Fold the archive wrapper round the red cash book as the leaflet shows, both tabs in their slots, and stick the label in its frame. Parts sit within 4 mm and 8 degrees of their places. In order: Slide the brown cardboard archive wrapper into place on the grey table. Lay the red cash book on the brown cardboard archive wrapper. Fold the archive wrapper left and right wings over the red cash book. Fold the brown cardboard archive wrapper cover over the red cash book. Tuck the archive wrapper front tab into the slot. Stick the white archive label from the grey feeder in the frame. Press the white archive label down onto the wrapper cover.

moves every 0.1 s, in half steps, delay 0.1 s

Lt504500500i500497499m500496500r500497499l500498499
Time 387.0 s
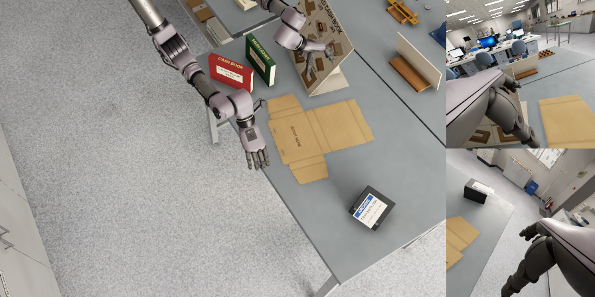C562 R516847429504600498539497408096t515488623i526605624m505606625r484606622l460602603e442792506 L579835516527593474415510448096t515512623i526395624m505394625r484394622l460398603e519803594

Lt519489500i501492496m500484495r498484493l499494496
Lt520479502i501493497m500483495r498484493
Lt519463501i501493497m500483494r498484492l499495496
Lt517471499i501493497m500484492r498485490l499495496
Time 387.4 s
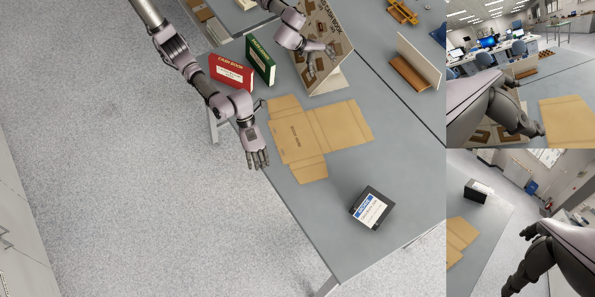C562 R516847429504600498539497408096t515488623i526605624m505606625r484606622l460602603e442792506 L579835516527593474415510448096t533497625i526390623m505378621r482379615l459394601e519803594

Lt515472496i501493497m500484491r498485490
Lt514483494i501493496m500487492r499486489l499495496
Lt513489494i501494496m500491495r499490491l499495496
Lt513493493i501493495m500494496r499493493
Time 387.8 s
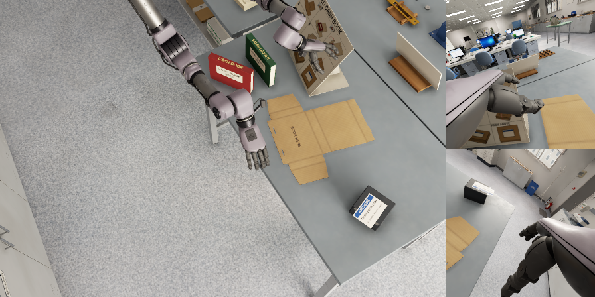C562 R516847429504600498539497408096t515488623i526605624m505606625r484606622l460602603e442792506 L579835516527593474415510448080t553465620i527381618m505359611r480360603l459392599e519803594

Lt512496493i501492494m500494496l499495496
Lt512497493i501490492m500495496l499495496
Lt511496492i501489491m500495497
Lt511496492i501489490m500496497l499496496
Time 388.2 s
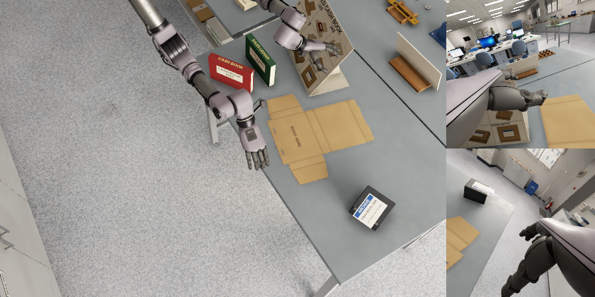C562 R516847429504600498539497408096t515488623i526605624m505606625r484606622l460602603e442792506 L579835516527593474415510448083t569459612i529371610m505352606r480355597l458387596e519803594

Rt504500500i500503499m500503500r500503499l500502499 Lt510496491i501489489m500496496l499496496
Rt519511500i501508496m500516495r498516493l499506496 Lt510496491i501492491l499496496
Rt520521502i501507497m500517495r498516493 Lt510496491m500498498
Rt519537501i501507497m500517494r498516492l499505496 Lt509495490i500498498l499496496
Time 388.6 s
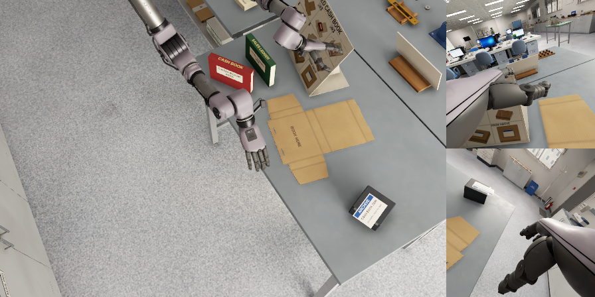C562 R516847429504600498539497408096t527494624i526609623m505616623r483616618l460605601e442792506 L579835516527593474415510448086t582454600i530358598m505347602r480355597l457384593e519803594

Rt517529499i501507497m500516492r498515490l499505496 Lt508495490l499496495
Rt515528496i501507497m500516491r498515490 Lt508495489l499496495
Rt514517494i501507496m500513492r499514489l499505496 Lt507495489l499496495
Rt513511494i501506496m500509495r499510491l499505496 Lt506495489
